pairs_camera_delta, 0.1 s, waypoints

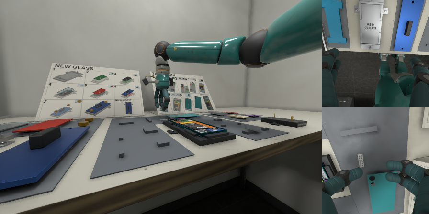R 4 10 468, -2 98 19, -27 -19 94, 37, tips 0 -29 129, 12 25 131, -12 25 131. L -302 -131 75, 0 100 8, 93 -3 36, 126, tips 0 75 145, 12 -74 147, -12 -74 147. Base. Camera 90, 0 -100 -8

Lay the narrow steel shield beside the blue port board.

R: position x=+3 y=+2 z=-13 rotation rx=-3.0 ry=+0.1 rz=-1.1 grip=-11 thumb thumb_x=+0 thumb_y=+6 thumb_z=+0 index index_x=+0 index_y=-8 index_z=+0 middle middle_x=+0 middle_y=-7 middle_z=+0 | L: position x=+0 y=+0 z=+0 | base forward=+0 left=+0 turn_left=+0.0
